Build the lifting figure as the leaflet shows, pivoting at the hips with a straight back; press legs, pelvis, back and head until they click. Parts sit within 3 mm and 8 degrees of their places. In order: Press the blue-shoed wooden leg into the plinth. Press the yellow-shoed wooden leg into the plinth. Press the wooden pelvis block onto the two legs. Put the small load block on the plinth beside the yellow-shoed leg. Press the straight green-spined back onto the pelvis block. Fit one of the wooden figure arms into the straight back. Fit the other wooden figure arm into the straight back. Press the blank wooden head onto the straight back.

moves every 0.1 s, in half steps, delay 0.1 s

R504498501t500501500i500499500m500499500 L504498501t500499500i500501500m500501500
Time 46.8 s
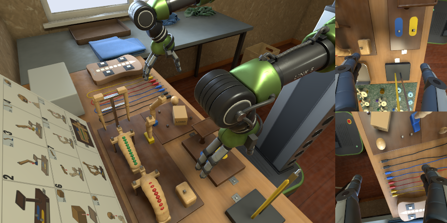C543 R500603420500600500408500462126t500425646i512574647m488574647e559517444 L542603318500600500592500538126t500575645i512426647m488426647e602517342

R494498504499508502500t500505500i500495500m500495500 L498504510500504504500t500495500i500505500m500505500
R478500506498518506500t500506500i500495500m500495500 L488512523498510510500t500494500i500506500m500506500
R463504507494536510500t500511500i500489500m500489500 L476524538496522520500t500488500i500512500m500512500
R456508508492554514500t500511500i500489500m500489500 L467534549494534530500t500495500i500501500m500501500
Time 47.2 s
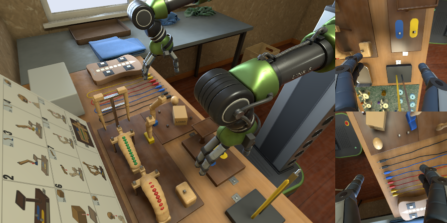C543 R496604420497600499404497471117t500432646i512567647m488567647e556514445 L540605321495600499594505533117t500568646i512434647m488434647e603519344

R459502510490566513500t500511500i500489500m500489500 L472526560494544536500t500490502i500507501m500507501
R471492512491568511500t500511499i500490499m500490499 L489502569494548541500t500497500i500503500m500503500
R483478517491570507500t500510500i500490500m500490500 L505478578494548541500t500490499i500511499m500511499
R489468522492576503500t500511500i500489500m500489500 L523456593494550541500t500492499i500510499m500510499
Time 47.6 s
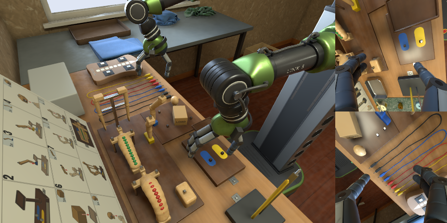C543 R490604421490599497401490506092t500445646i512554647m488554647e555514448 L535608330475597500596525509104t500560647i512439647m488439647e611527351

R487458527491584501500t500512500i500488500m500488500 L533442606494552536500t500490499i500510499m500510499
R484450530491588494500t500511500i500489500m500489500 L536438618496554531500t500489500i500512500m500512500
R480444533493588491500t500511500i500488500m500488500 L534440624498554527500t500489500i500513500m500513500
R478446534495580485500t500512500i500488500m500488500 L530448629500552522500t500488500i500513500m500513500
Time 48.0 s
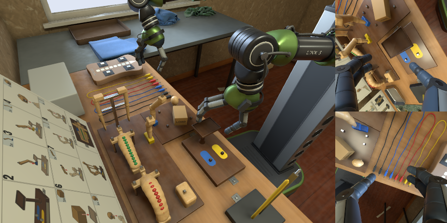C543 R486595427490599498420493559062t500460646i512539647m488539647e561522456 L540597352455589509585546475074t500546646i512455646m488455646e636540363

R478450534499572482500t500501500i500499500m500499500 L528452630501550518500t500488500i500512500m500512500
R477456530500554483500t500509498i500493499m500493499 L527456632503548514500t500489500i500511500m500511500
R480464524503538488500t500504500i500496500m500496500 L528458628503548514500t500492498i500507499m500507499
R488476514502520494500t500505500i500495500m500495500 L528462619503544514500t500497500i500502500m500502500
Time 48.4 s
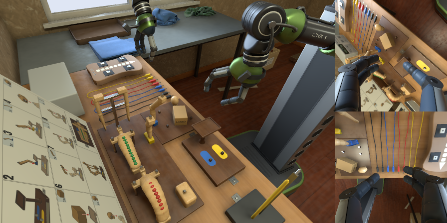C543 R482588432499600500446500584045t500469645i512532646m488532646e558520460 L544589375452584524570553452048t500533645i512468646m488468646e646542368

R495488507t500506499i500495499m500495499 L525468605502538516500t500493499i500505500m500505500
Rt500518495i500486497m500486497 L518476583502528512500t500484496i500512498m500512498
R503496499500500500500t500499500i500499500m500499500 L513482559503518510500t500496500i500503500m500503500
L506488533t500506502i500497501m500497501
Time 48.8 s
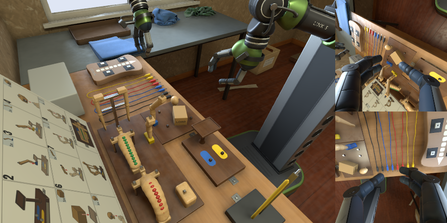C543 R481586433500600500449500586025t500480643i512523645m488523645e557519460 L547584391451580533555559441029t500521643i512476645m488476645e650543369

L505496515
Rt500496501 Lt500506501
hold
L503498499
hold
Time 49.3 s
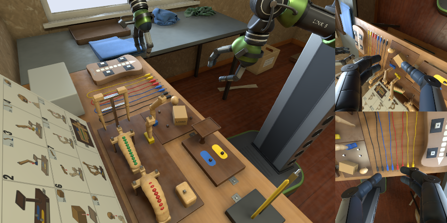C543 R481586433501600500449500586041t500470645i512528646m488528646e557519460 L548584393450580535554560441044t500531646i512470647m488470647e650543369

hold
hold
R504496500 L505498498
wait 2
L503498499
hold
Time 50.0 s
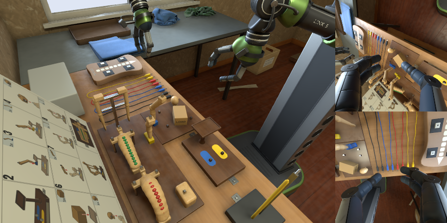C543 R482586433501600500449500586041t500470645i512528646m488528646e558519460 L548584393450580535554560441044t500531646i512470647m488470647e651543369

hold
B502500500
B510501500
B520502501
B530503501
